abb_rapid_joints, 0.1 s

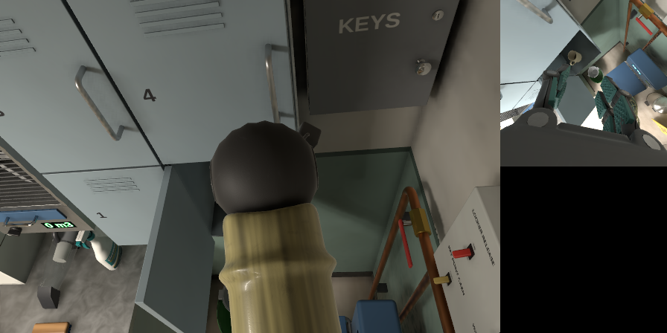R joints 161 10 60 73 -20 -75 66, 615 160 546, 27 42 -87, -17 -87 -47, 56. Torso joints 791. Camera 458 -79 981, 31 53 -79, 72 -67 -16
MoveAbsJ [160.5,10.4,59.8,72.9,-20.0,-75.0,65.6], vmax, fine, tool0;
g_MoveTo 55.7;
Set_torso [791.1];

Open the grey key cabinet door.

MoveAbsJ [159.8,13.5,58.1,77.4,-21.8,-63.5,67.6], vmax, fine, tool0;
Set_torso [792.1];
